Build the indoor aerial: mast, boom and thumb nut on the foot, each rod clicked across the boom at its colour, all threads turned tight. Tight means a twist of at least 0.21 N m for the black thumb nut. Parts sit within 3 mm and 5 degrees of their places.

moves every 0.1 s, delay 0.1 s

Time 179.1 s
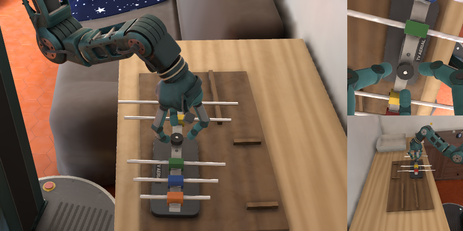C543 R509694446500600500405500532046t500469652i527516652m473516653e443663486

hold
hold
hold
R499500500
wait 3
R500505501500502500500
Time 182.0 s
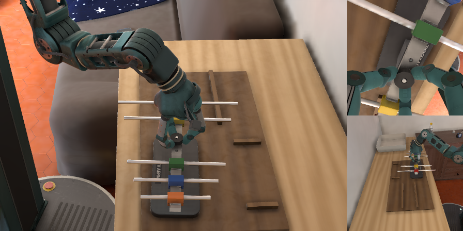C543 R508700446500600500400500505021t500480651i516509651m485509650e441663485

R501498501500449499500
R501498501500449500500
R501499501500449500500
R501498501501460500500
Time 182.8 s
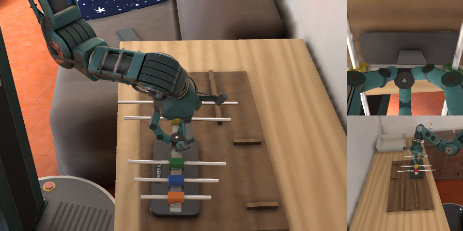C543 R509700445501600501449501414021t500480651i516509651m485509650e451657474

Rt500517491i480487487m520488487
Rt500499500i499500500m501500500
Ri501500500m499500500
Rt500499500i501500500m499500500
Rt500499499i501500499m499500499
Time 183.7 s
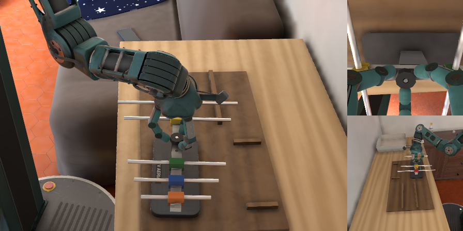C543 R509700446501600501449501414035t500474652i522513651m478513651e452657474

Ri503502501m497502501
hold
hold
R501493502499502499500t500493500i505503500m495503500
R502487505499504497500t500488500i510506500m490506500
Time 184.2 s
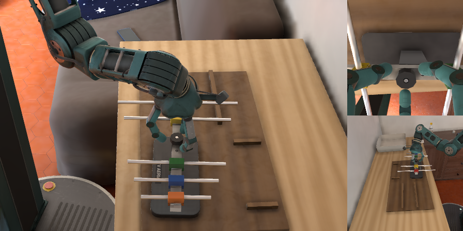C543 R509700446500600501449501414045t500470652i527516652m473515652e452657474

R503487513t500484500i514508500m486508500
R503494521t500482500i516509500m484509500
R501508524501498501500t500485500i514508500m486508500
R499519521501497502500
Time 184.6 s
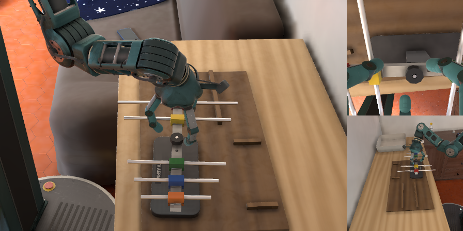C543 R510695451503600500446501416076t500453652i540523653m460523653e450658477

R495522514
R494518507500499501500
R495510503500499501500
hold
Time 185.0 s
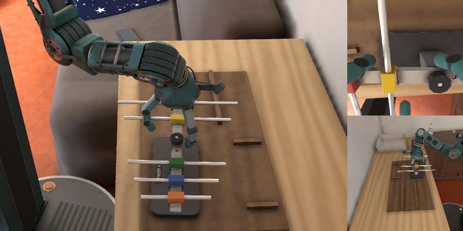C543 R508703457501600500448501415096t500444652i549528653m452528652e447661481

hold
hold
R499500500
R498500500
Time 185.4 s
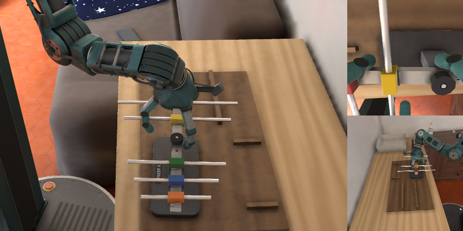C543 R508704458500600500449500414096t500444652i549528653m451528652e447661481

R497500500
R497500500
hold
hold
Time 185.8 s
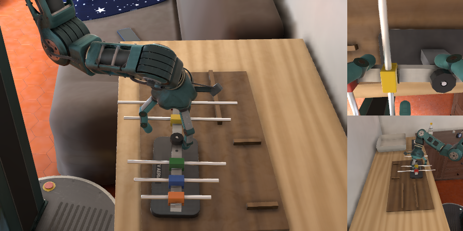C543 R507704458500600500449500414096t500444652i549528653m451528652e447661482

hold
R498500500
R497500500
hold
hold
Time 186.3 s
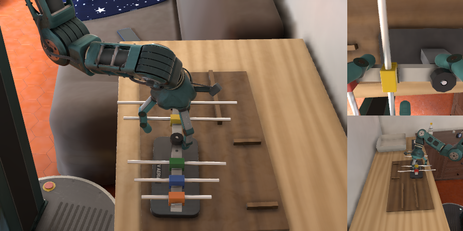C543 R506704458500600500449500414097t500443652i549529653m451528652e446661482

Ri499499500
hold
hold
R498500501t500501501
R497500501
hold
Ri498499500
hold
hold
R497500500t500500499
R496500500i497498500
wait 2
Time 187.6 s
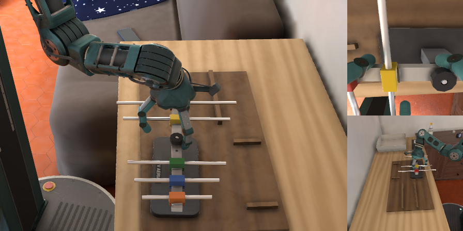C543 R506704458501600500449501414097t500443652i550529653m451528652e446661482

R504499497t500501500
R510498494500500500500t500498500i499500500m497502500
R509498493t500491500i506504500m492504500
R503499495t500486500i513507500m488507500
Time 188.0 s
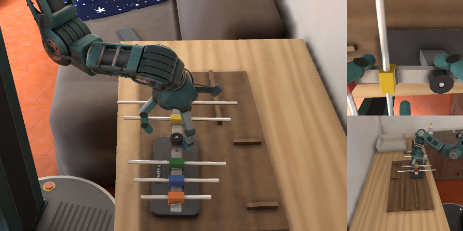C543 R508704457500600500449500414096t500443652i548528652m451528652e448660481

R495501497
R490502498
R491502499
hold
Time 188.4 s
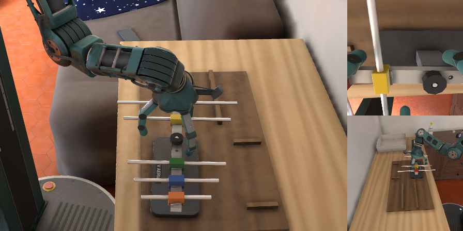C543 R507704455500600500449501414122t500430652i560534653m440535653e447660480

hold
hold
hold
hold
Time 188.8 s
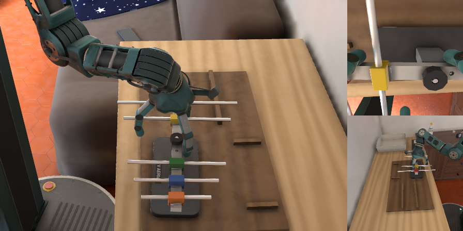C543 R506704455501600500449501414124t500430652i560535653m439535653e446661480

R498499500
R497498500
R497499500
hold
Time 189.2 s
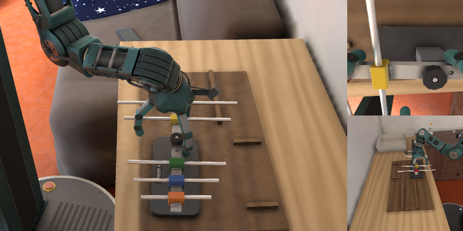C543 R505704455501600500449501414124t500430652i560535653m439535653e446661480

hold
hold
R498500501
hold
R498500500
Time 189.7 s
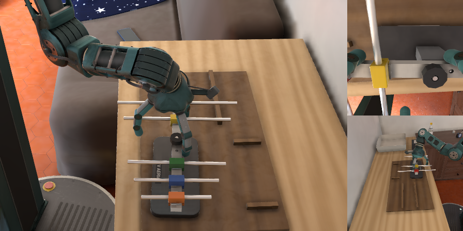C543 R505704455501600500449501414124t500429652i561535652m439535653e446661481

hold
hold
R498500500t500501500
R497500500
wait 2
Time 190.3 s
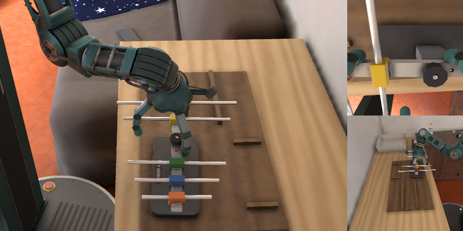C543 R504704455501600500449501414124t500429652i561535652m439535653e445661481

R497500500
R496500500t500501501
hold
hold
R501500500
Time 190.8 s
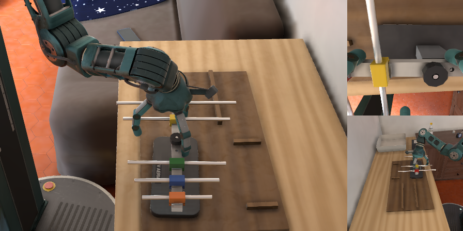C543 R504704455501600500449501414125t500429653i562536652m439535653e445661481

R504500500
Rt500501500
R500500500
R499500500t500500499
